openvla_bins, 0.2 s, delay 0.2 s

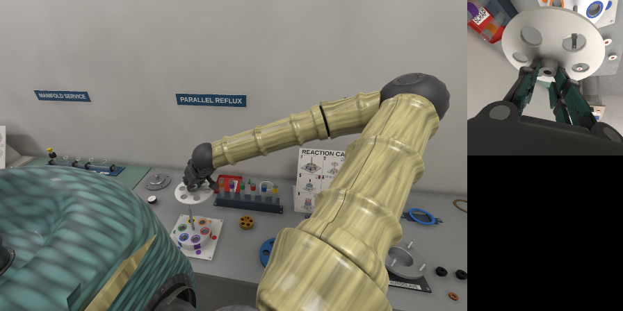R -156 103 823, -34 42 84, -80 35 -49, 27. Base. Camera 789, -4 -84 -54

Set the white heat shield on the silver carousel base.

118 139 121 128 128 128 27 128 128 128
